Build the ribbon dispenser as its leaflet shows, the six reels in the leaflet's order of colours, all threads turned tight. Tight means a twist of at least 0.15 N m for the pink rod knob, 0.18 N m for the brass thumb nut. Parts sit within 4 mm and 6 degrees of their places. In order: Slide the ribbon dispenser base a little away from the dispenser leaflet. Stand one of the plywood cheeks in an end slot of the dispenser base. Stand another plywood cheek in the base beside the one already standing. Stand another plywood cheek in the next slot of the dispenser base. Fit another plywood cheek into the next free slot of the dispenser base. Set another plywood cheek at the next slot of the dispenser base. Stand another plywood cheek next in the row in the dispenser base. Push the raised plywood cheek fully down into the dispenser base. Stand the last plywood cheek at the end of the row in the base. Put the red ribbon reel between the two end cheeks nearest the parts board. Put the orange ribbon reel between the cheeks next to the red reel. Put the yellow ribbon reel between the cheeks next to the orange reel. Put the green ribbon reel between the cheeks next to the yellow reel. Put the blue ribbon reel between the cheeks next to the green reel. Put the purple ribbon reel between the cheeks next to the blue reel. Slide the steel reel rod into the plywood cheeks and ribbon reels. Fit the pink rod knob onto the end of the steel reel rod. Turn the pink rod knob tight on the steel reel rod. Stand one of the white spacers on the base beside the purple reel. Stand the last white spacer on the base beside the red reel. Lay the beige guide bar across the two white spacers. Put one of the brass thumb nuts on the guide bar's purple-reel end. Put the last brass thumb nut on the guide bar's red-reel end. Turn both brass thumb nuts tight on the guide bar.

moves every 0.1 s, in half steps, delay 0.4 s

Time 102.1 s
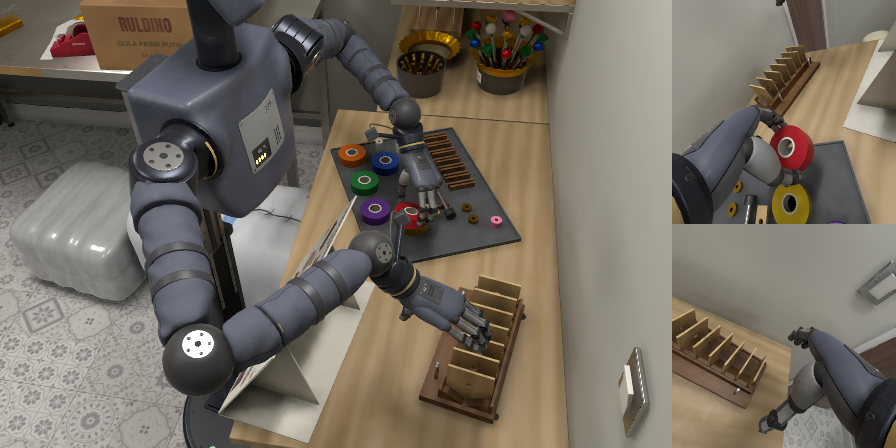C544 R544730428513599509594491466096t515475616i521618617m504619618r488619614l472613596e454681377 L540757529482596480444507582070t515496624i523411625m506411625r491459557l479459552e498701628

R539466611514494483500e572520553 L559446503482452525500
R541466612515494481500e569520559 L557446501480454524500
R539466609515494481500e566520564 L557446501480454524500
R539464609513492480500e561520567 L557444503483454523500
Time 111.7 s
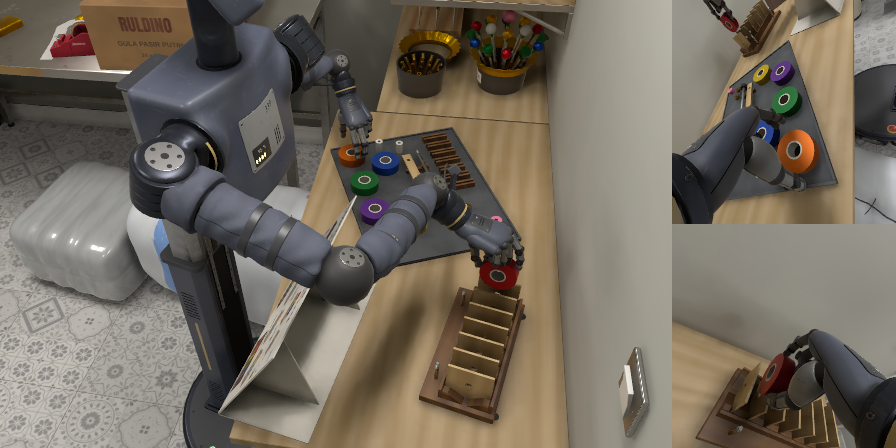C544 R578746475525596490589474463045t515505624i515585625m506545563r490543556l478542551e501692421 L505776616500600500457500590092t515507624i524399625m507400625r490460566l479461559e431719601

L500518500t500495500i500506500m500506500
R500500500 Lt500494500i500506500m500505500
R500504498504498499500 L500500500t500494500i500506500m500505500
R503514497509496498500 Lt500494500i500506500m500505500
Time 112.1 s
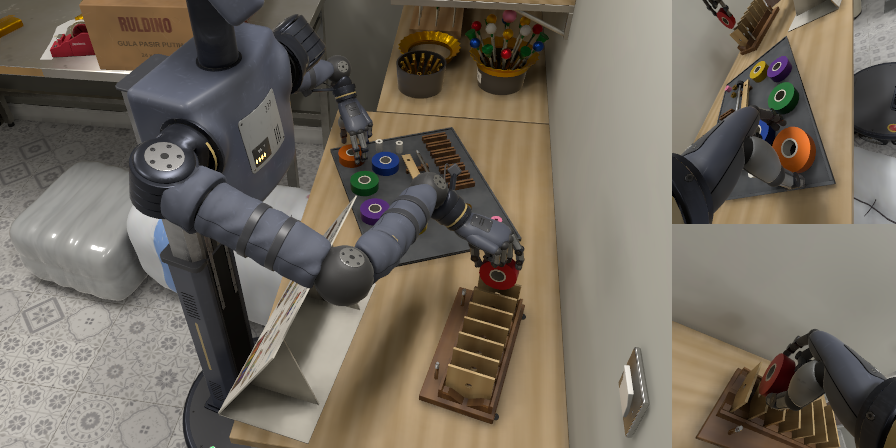C544 R578746475525596490589474463045t515505624i515585625m506545563r490543556l478542551e501692421 L505781616500600500457500590082t515502624i524405625m506405625r490460566l479461559e432720600

R503534497509498498500 Lt500498500i500502500m500501500
R500554498 Lt500493500i500504500m500502500r500500499
R500562500 Lt501486501i500506501m500504500r500500497l500500497
R500562500e493528513 Lt501483501i499508501m500507500
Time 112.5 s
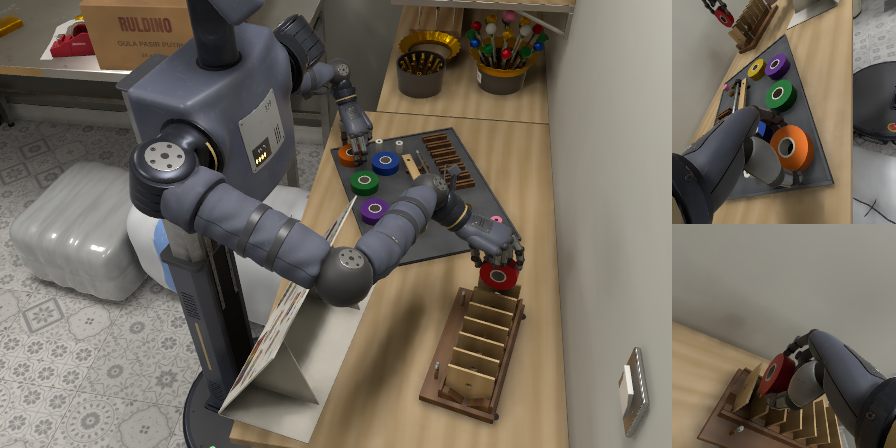C544 R578747475525597492589474463045t515505624i515585625m506545563r490543556l478542551e501692420 L505782616500600500457500590073t515498624i524410625m506410625r490460566l479461559e433721600

R498556500e495522513 Lt501484500r500500497
R498546500e495520511 L498496500t501484500i499510500m500508500r500500497l501499498
R498536500 L500484498m500508499r500500497l501499498
R500526500t502512500i501489499 L503464497498500502500r500500497l500499498
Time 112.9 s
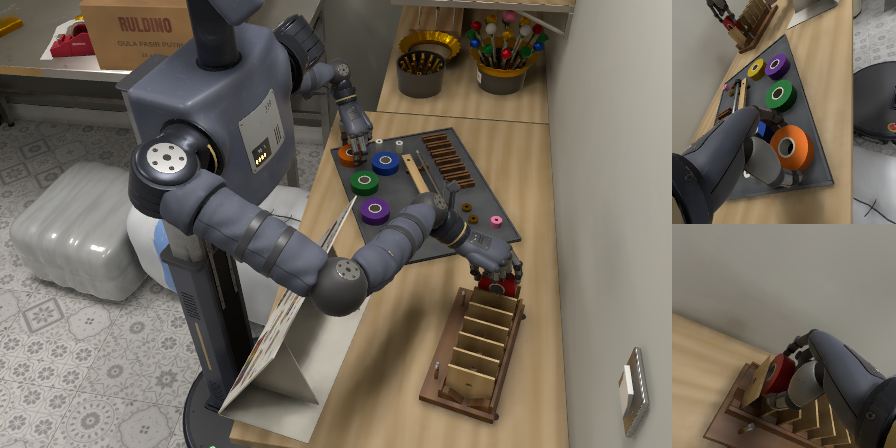C544 R578758475526597495589475463045t515505624i515585625m506545563r490543556l478542551e498698421 L505782616500600500457500590071t515496624i524410625m506410625r490460564l479460558e433721600

R500516500t500504500i500496500 L516440483495494505500
Rt500499500i500501500 L532424466490484508500r500499497l500500498
Rt499498500i500502500 L555426445485472513500
Rt499497500i500503500 L574434426482464518500
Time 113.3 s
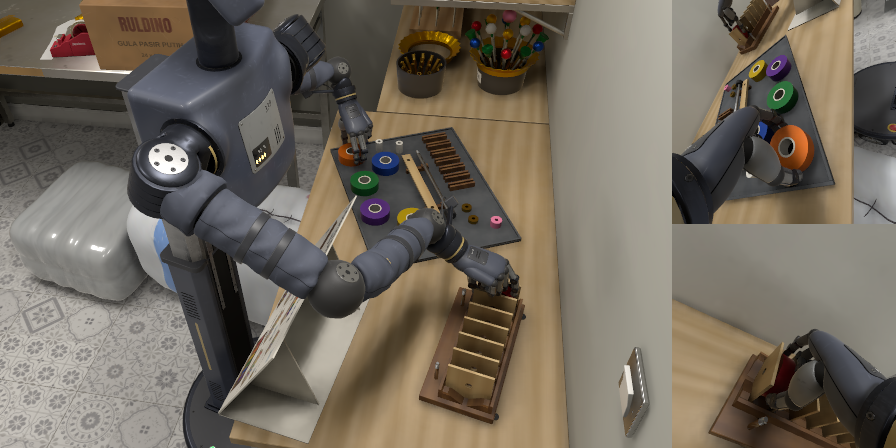C544 R578767475526597495589474463045t515505624i515585625m506545563r490543556l478542551e497702423 L505780616500600500457500590070t515496625i524411626m506411625r490460561l479460555e432720600

Rt500496500i500504500 L582440418479460522500r500499498l500499498
R500498500t500494500i500509500m500499505r500498504l500498504 L582442416476458523500
R500482500t500496500m500500506r500499504l500499503 L582442418477456521500e558532505
R500462500t500498500i500505500m500500506r500498507l501498506 L580442418479458522500r499499499e563532502
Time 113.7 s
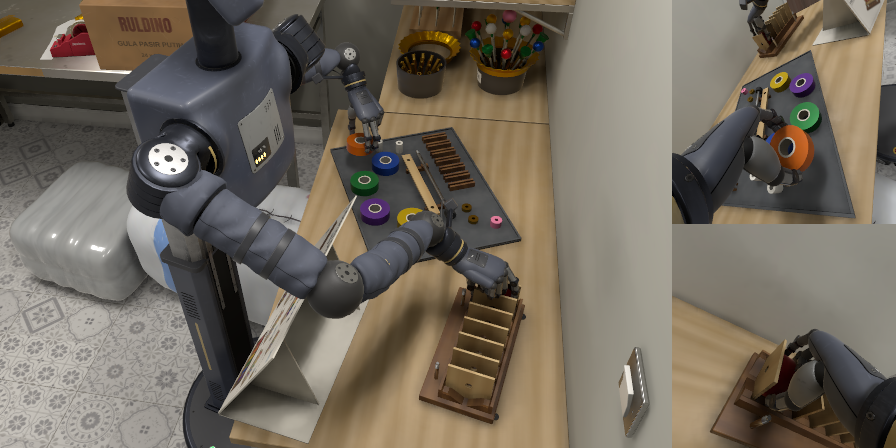C544 R578769475526596495589474463049t515503624i515587625m506545563r490543556l478542551e497704424 L513765607493599491444503583070t515496625i524411625m506411625r490459558l479459553e434719603

R500436500i500501500m500500506 L578442417477458521500
R499414504502498498500t501498500i500502500m500499505r500500504l500500503e509458477 L580444418477458521500
R498402516505496495500m500499504r500500502l500500502e511454478 L580444418477458521500
R500400529510494492500r500500502l500500502e510458484 L578442419479458522500
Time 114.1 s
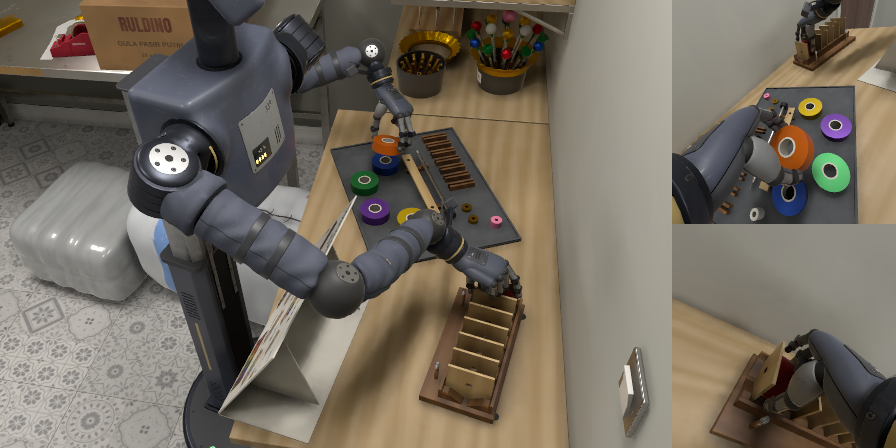C544 R578766475526596495589474463058t514497624i515596625m506544568r490542559l478540554e497703424 L531753589483594472421504561070t515496625i524411625m506411625r490458556l478458551e445725605

R498402547515490489500e507468489 L578442419479456522500
R496400563520486484500e506472493 L578442417477456521500
R495404575525484479500r500500501e506484501 L576444417477458521500
R496406581528484478500e506490508 L576444419477458521500
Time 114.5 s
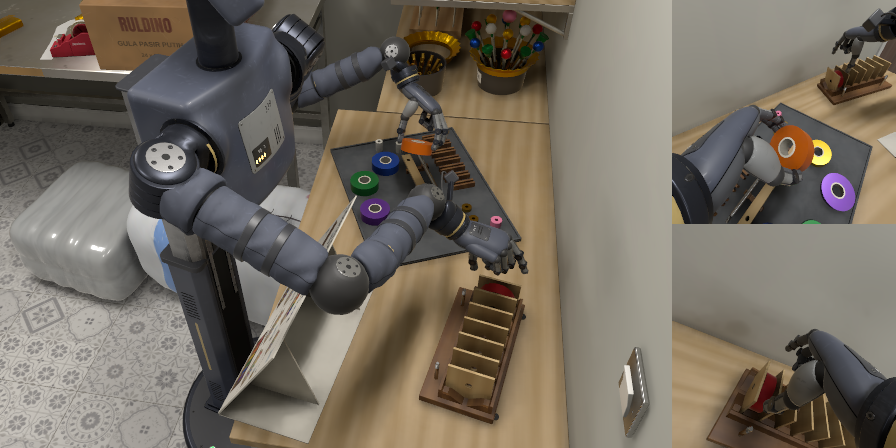C544 R578748477528596499589473464061t515495624i515598625m506544574r490541564l478539558e499695420 L548740570479585452406497535070t515496625i524411625m506411625r490458556l478458551e461730606

R497410585528482478500e507498514 L576444419477458521500
R498410584528482478500e509496516 L576444419479458522500
R497414579528482478500e510498519 L573446420479458522500e606500450
R496420573525484479500e510500521 L566450425480462518500e595498443
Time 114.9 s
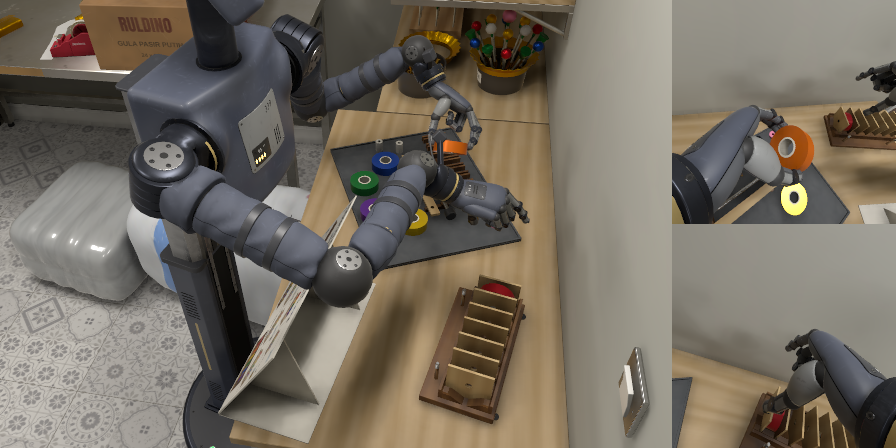C544 R578727492540590517589467468061t515495624i515598625m506543574r490541566l478539559e500689418 L564728552484573433401485507070t515496625i524411625m506411625r490458556l478458551e480733605

R498442553518488484500e508502518 L550462443485472513500e570498452
R498464534513492489500e505502513 L531474464490482508500e544496467
R498482516 L514488485495490505500
hold
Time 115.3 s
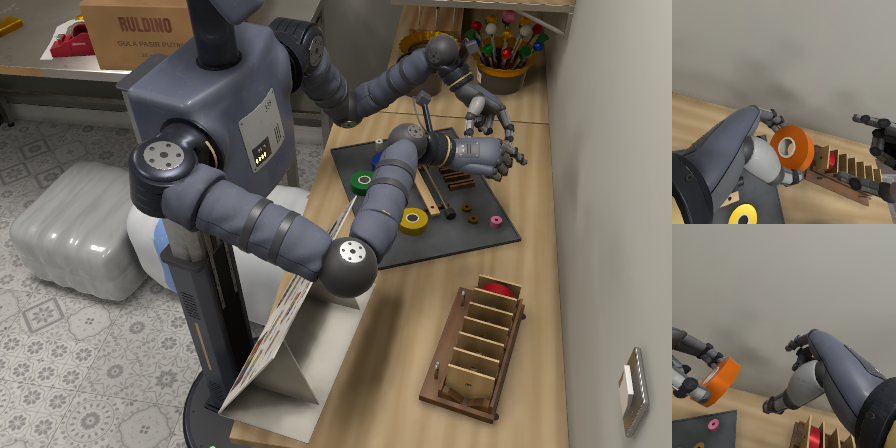C544 R578708510550577539587458472061t515495624i515598625m506543574r490541566l478539559e502688422 L581716534496560420407469481070t515496625i524411625m506411625r490458556l478458551e503734597

hold
L498498500
hold
hold
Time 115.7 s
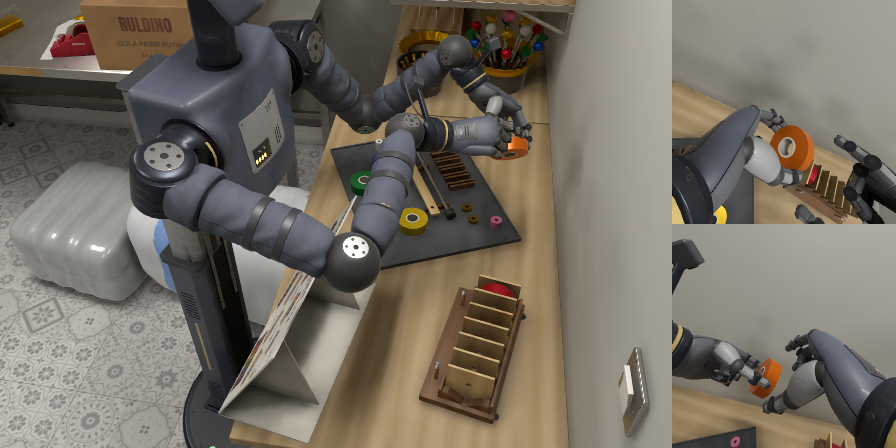C544 R578701517553571547585455473061t515495624i515598625m506543574r490541566l478539559e504688425 L587711527502554416412462473070t515496625i524411625m506411625r490458556l478458551e513733589

R500500500
hold
R500500502
R507508506
R514516509502500498500 Lt500484499r500499500
R523526517
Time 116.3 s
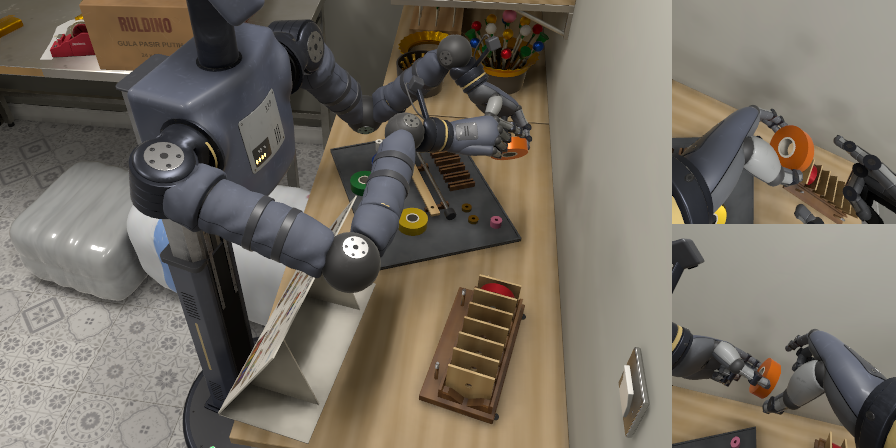C544 R578701517553571547585455473061t515495624i515598625m506543574r490541566l478539559e504688425 L587711527502554416412462473070t515496625i524411625m506411625r490458556l478458551e514733589

R528532523t500504500i500495500
R524530522t500505500
R515524516t500505500i500495500
R506512508t499505500i500495500
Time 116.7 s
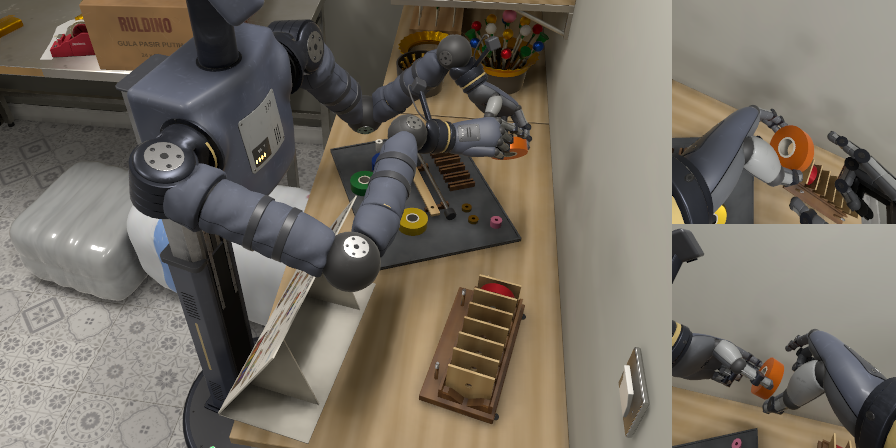C544 R580703518553570548585455473061t515495624i515598625m506543574r490541566l478539559e504690426 L587711527502554416412462473070t515496624i524411625m506411625r490458556l478458551e513733589

Rt499505500i500495500
Rt500505500i500495500
Rt500505500i500495500
Rt501500500i500499500
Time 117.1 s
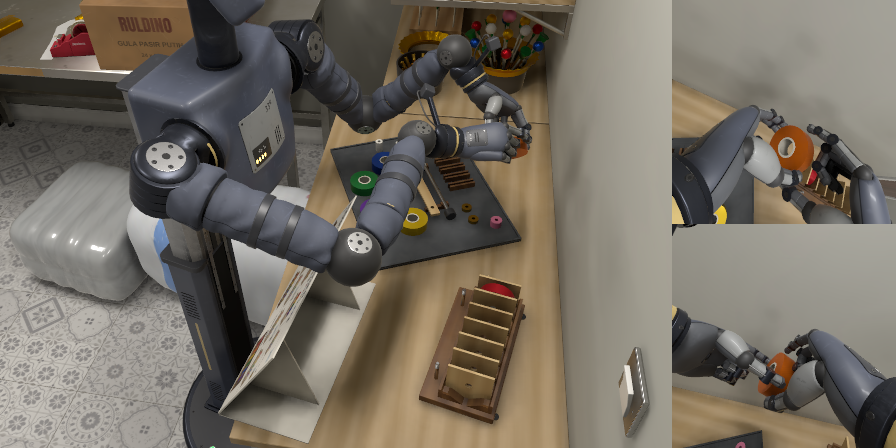C544 R584709523553570548585455473053t516500624i515593625m506543574r490541566l478539559e504693432 L587711528502554416412462473070t515496624i524411625m506411625r490457556l478458551e513733589

Rt500505500i500494500m500500499r500500499 Lt501487500i500506500m500505500
Rt500511500i501488500m500500497r500500497l501500498 L500500500t500496500i500502500m500502500
Rt500516500i501484500 L500500500502500500500t500501500i500499500m500499500
Rm500500497r500500497l501500497 Lt500502500i500498500m500498500
Rt501516499i501484499m500500497r500500497 L500498502500500500500t500503500i500497500m500497500
Rm500500497l500500498 L499490514498500500500t500504500i500496500m500496500
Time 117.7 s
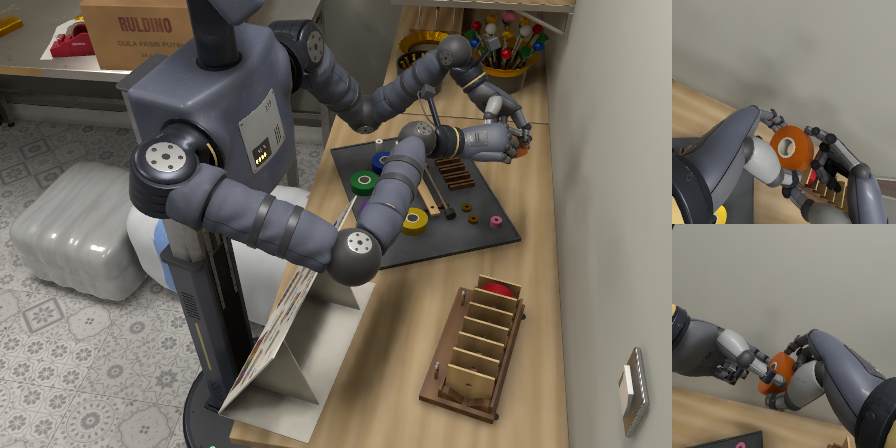C544 R584709523553570548585455473047t515504624i515588625m506543574r490541566l478539559e504693432 L587711528502554416412462473070t515497624i524411625m506411625r490457556l478458551e513733589

R500500498m500500497r500500497l500500498 L496486528500500498500t500508500i500491500m500490500r500501502l500502504
R500506490i501485499m500500497l500501498 L483496537509506498500m500492500r500502506l500501503
R499516475m500500497r500500497l500501498e493502478 L466516542519512496500t501504500r500501504l501502506
R496530452497502503500e486504462 L447550533533518491500r500501503l501501504
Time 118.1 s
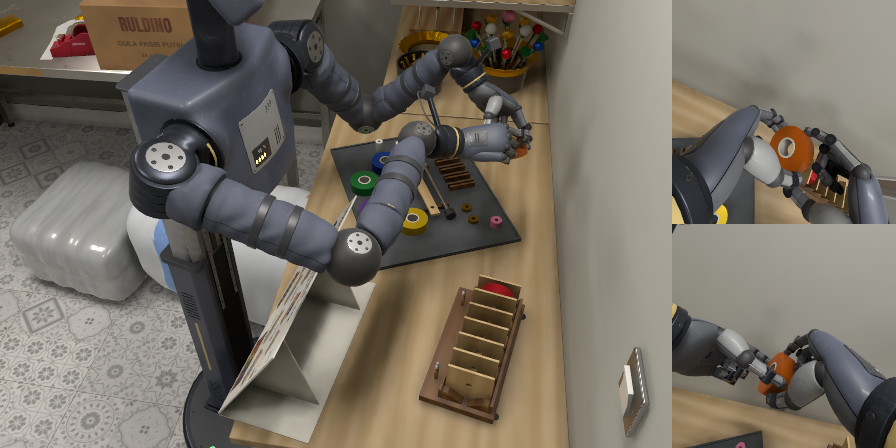C544 R584709523553570548585454473045t515505624i515586625m506544570r490541562l479539556e504693432 L587711528502555416412462472075t514499624i524409625m506409625r490457556l478458551e514733590

R497538432495504505500t501517500m500500497r500501498l500501498e480506452 L434578522541522489500r500500502l500500503
R492544418490506508500e477502448 L427590514546524488500l500500502
R487546411483510513500e479494448 L425592514546526488500r500500502l500500502
R484546406475514519500m500501499r499501499l500501499e485482456 L425594516546526488500r500500502
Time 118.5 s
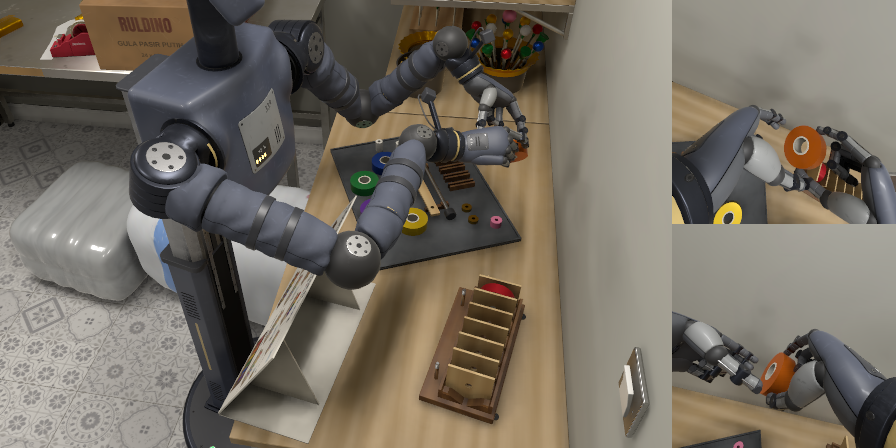C544 R584711520553570548585455473045t515505624i515586625m506544566r490540559l479540554e504694430 L583711535500560420410465474092t514507624i524400625m507400625r490459561l478460555e511731595

R480546405470518524500e490474463 L427594516546526488500r500500502
R478542405465522527500e494470470 L427594516546524488500r500500502
R476542404465522529500r500501499e498474481 L425596514546524488500
R478542407465522529500e499476485 L428596512543524489500r500501501
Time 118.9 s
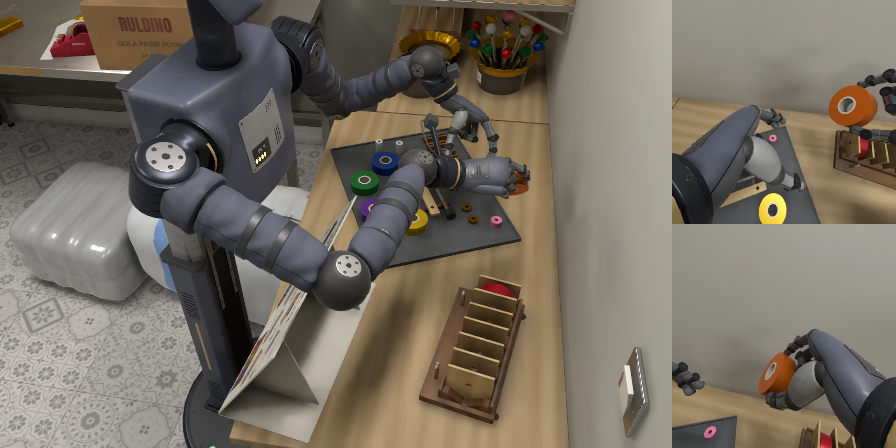C544 R583720504551576540586458472045t515505624i515586625m506544563r491541557l478541552e499694420 L569730540495582444404481481092t515507624i524400625m507400625r490459563l478461558e494731604

R479546413466520525500e500482492 L434594512541522491500r500501501
R484554433473516519500e500500500 L451588509530516492500
R491558457483510513500e499512504 L470576506520510494500
R496550481492506508500 L487560503
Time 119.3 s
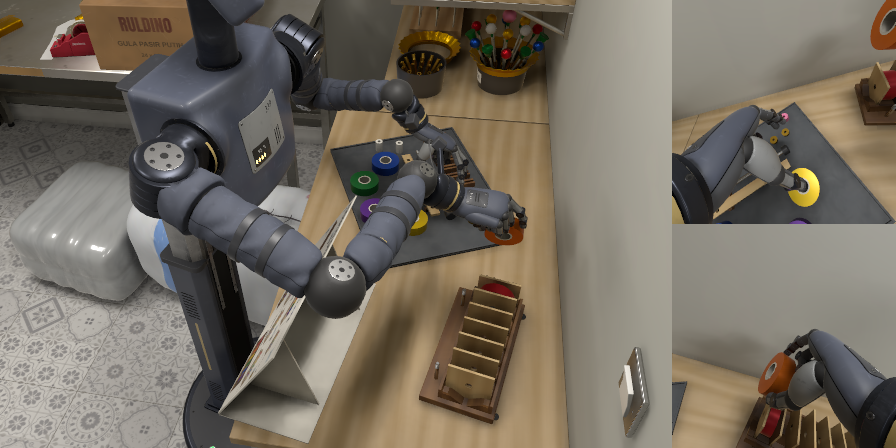C544 R578730482539591513589467468045t515505625i515586625m506545563r490542556l478542551e497689413 L553751545496597476400494495092t515507624i524400625m507400625r490459565l478461559e477728611

R499536494497502503500 L495544503502502498500
R500518500 L500522502
L500506500500500500500
R498500500
